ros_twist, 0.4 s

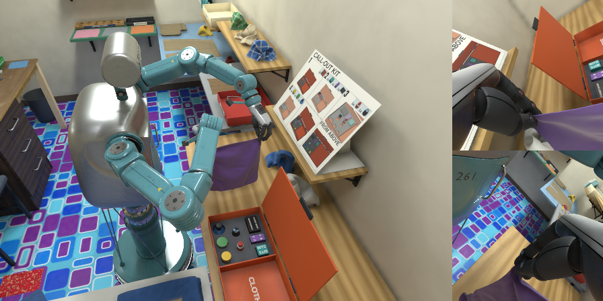R 323 -135 303, 0 8 -100, -8 99 8, 0, tips 16 46 125, 21 53 126, 4 45 123. L 564 -135 302, 0 -14 -99, -46 88 -12, 0, tips 11 -44 123, 21 -48 125, 2 -49 127. Base. Camera 234 -949 1012, 17 73 -66, 97 -23 0

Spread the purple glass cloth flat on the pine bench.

right_twist: {linear: {x: 0.000, y: 0.000, z: 0.000}, angular: {x: 0.00, y: 0.00, z: 0.00}}
right_gripper: {position: 0.000}
right_thumb: {thumb_x: 0.000, thumb_y: 0.000, thumb_z: 0.000}
right_index: {index_x: 0.000, index_y: 0.000, index_z: 0.000}
right_middle: {middle_x: 0.000, middle_y: 0.000, middle_z: 0.000}
left_twist: {linear: {x: -0.001, y: -0.003, z: -0.001}, angular: {x: 0.00, y: 0.00, z: 0.00}}
left_gripper: {position: 0.000}
left_thumb: {thumb_x: 0.000, thumb_y: 0.000, thumb_z: 0.000}
left_index: {index_x: 0.000, index_y: 0.000, index_z: 0.000}
left_middle: {middle_x: 0.000, middle_y: 0.000, middle_z: 0.000}
cmd_vel: {linear: {x: 0.000, y: 0.000}, angular: {z: 0.000}}
